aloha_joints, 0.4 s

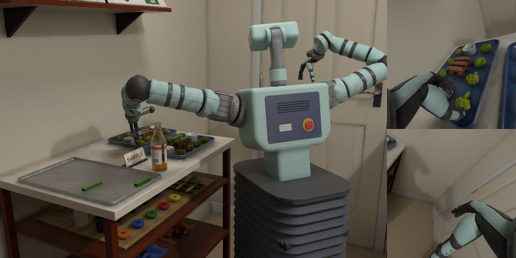R joints 98 124 -48 131 -99 94 -169, 355 -340 277, 0 0 -100, 100 0 0, 81, tips 13 -10 103, 18 89 104, 3 90 105. L joints 90 112 -98 109 105 -35 37, 482 462 53, 3 -20 -98, -99 -14 0, 40, tips 13 -13 105, 20 -65 106, 6 -66 106. Torso joints 194. Base. Camera -1177 796 508, 91 -33 -25, -35 -94 -2
[1.570, 1.952, -1.703, 1.894, 1.840, -0.606, 0.640, 0.50, 0.013, -0.013, 0.105, 0.020, -0.065, 0.106, 0.006, -0.066, 0.106, 1.709, 2.160, -0.843, 2.290, -1.724, 1.649, -2.945, 1.00, 0.013, -0.010, 0.103, 0.018, 0.089, 0.104, 0.003, 0.090, 0.105, 0.194, 0.000, 0.000, 0.000]

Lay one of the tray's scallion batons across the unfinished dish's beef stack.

[1.655, 2.009, -1.563, 1.876, 2.026, -0.873, 0.648, 0.50, 0.013, -0.013, 0.105, 0.020, -0.065, 0.106, 0.005, -0.067, 0.106, 1.708, 2.158, -0.843, 2.290, -1.725, 1.649, -2.944, 1.00, 0.013, -0.010, 0.103, 0.018, 0.089, 0.104, 0.003, 0.090, 0.105, 0.194, 0.000, 0.000, 0.000]
